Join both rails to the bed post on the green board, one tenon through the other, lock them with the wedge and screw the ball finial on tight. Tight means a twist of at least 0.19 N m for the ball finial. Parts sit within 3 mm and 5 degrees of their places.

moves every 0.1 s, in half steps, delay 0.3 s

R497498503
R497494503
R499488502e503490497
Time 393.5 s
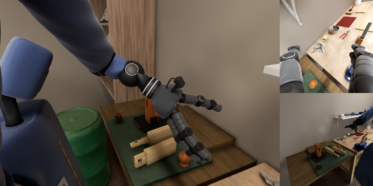C522 R544571355580553472451531419152t500408677i515590678m485590678e459464293

R497478500e504478498
R496466502e506468500
R497458503e504462498
R497450503e501458496
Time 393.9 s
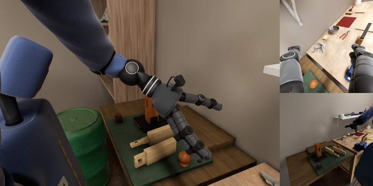C522 R545569355580553472451531419152t500408677i515590678m485590678e459463293

R496444502e499458492
R496448502e500458494
R499452502e503458497
R499456502e504458498
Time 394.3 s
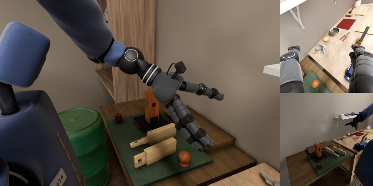C522 R544560355580553472451531419152t500408677i515590678m485590678e459455292

R497456503e504458498
R497454503e503458500
R496456502e503458500
R496458502e504458498
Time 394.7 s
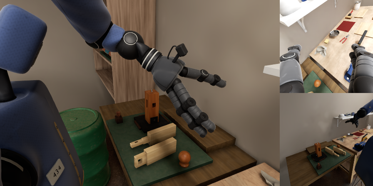C522 R544549355580553472451531419152t500408677i515590678m485590678e459446292

R497456503e504460498
R497456503e504460498
R497456503e504460498
R496456502e504460498
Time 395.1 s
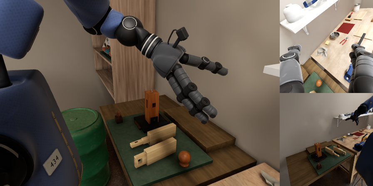C522 R544540355580553472451531419152t500408677i515590678m485590678e459436292

R496456502e504460498
R499458502e503460500
R499458502e503460500
R497458503e504460498
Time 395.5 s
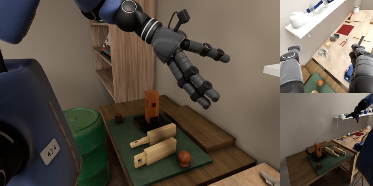C522 R544531355580553472451531419152t500408677i515590678m485590678e459427292

R496456502e504460498
R496454502e504458498
R497458503e504458501
R497466503e509460505
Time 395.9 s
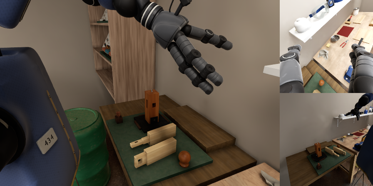C522 R544522355580553472451531419152t500408677i515590678m485590678e459418292

R497476503e507470504
R497486503e506486500
hold
R496496502
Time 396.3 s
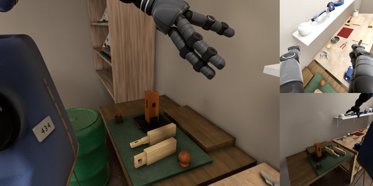C522 R544514355580553472451531419152t500408677i515590678m485590678e459409293

hold
hold
hold
B499500504
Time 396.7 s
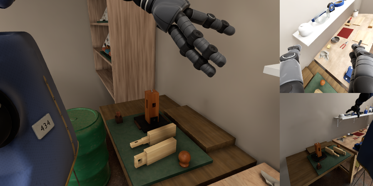C522 R544514355580553472451531419152t500408677i515590678m485590678e459407293

B496501513
B492503526
B489504538
B486504549
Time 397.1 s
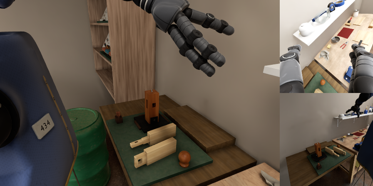C522 R544514356580553472452531418152t500408677i515590678m485590678e459407293

B482505559
B480505568
B478505573
B477506576
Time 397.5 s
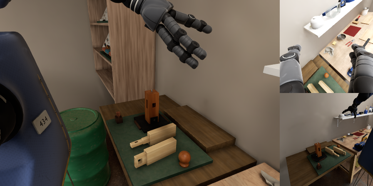C522 R537514376583553483462531413152t500408677i515590678m485590678e461407301

B477506576
B478506575
B479506571
B481505564
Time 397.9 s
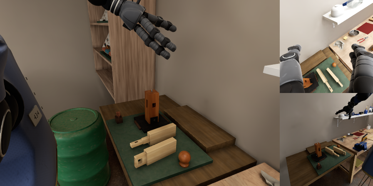C522 R520514407585553501482531407152t500408677i515590678m485590678e462407317

B484505556
B487504546
B490503534
B493502521
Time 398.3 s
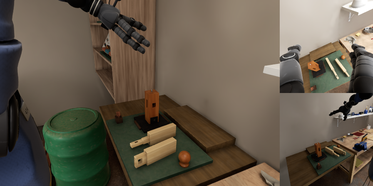C522 R500514430583553516499531405152t500408677i515590678m485590678e459407333

hold
hold
hold
hold
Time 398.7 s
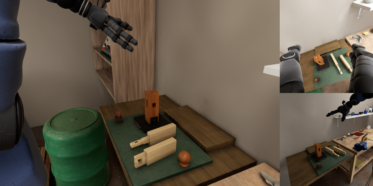C522 R487514442581553526510531405152t500408677i515590678m485590678e457407341

hold
R494498500t500501500i500499500m500499500
R500510497497500503500t500509500i500491500m500491500e498498493
R504524493493498508500t500512500i500488500m500488500e509500489
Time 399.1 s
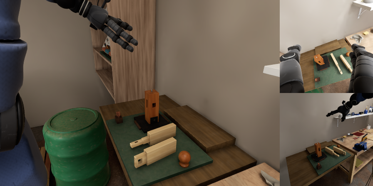C522 R487514441581553526510531405152t500408677i515590678m485590678e457407341

R508540488488496514500t500511500i500489500m500489500e539510491
R515556486484494518500t500509499i500490499m500490499e568520495
R521574484480492523500t500507500i500489500m500489500e589528495
R523586480478490526500t500506500i500489500m500489500e602536495
